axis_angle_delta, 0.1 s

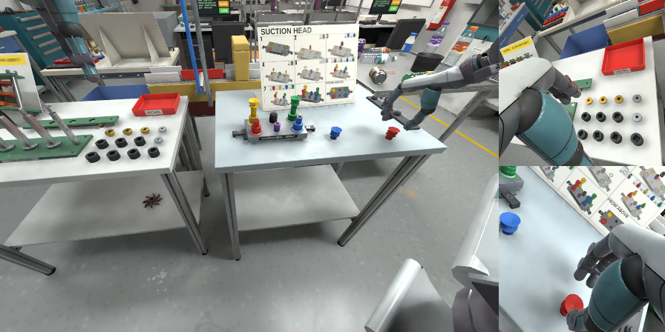R 347 -742 74, 0 0 -100, 98 -21 0, 44, tips 21 26 153, 34 90 155, 9 90 155. L 768 -45 265, 0 0 -100, -100 0 0, 119, tips 22 14 152, 30 -130 154, 6 -130 154. Base. Camera 239 -51 379, 55 -44 -71, -62 -78 0

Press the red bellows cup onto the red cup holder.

right position: -0.6 -0.4 -0.7; rotation: -0.51 0.78 -0.38 0.4; thumb: 0.0 0.0 0.0; index: 0.0 0.0 0.0; middle: 0.0 0.0 0.0
left position: 0.0 0.0 0.0
base: 0.0 0.0 0.0
